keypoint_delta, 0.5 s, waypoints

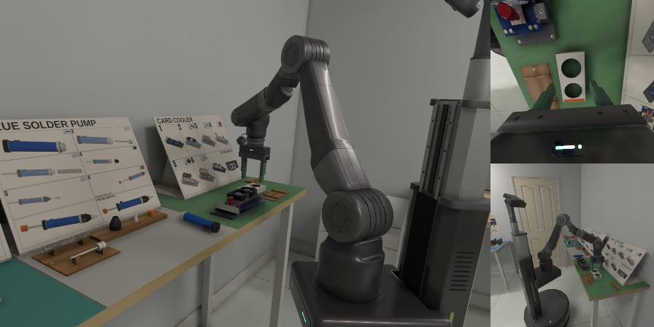R 50 301 1233, 0 100 0, -84 0 54, 68. Base. Camera 360, 2 20 98, 100 -8 0

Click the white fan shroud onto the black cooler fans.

R499542500501500499501499500 B500500500
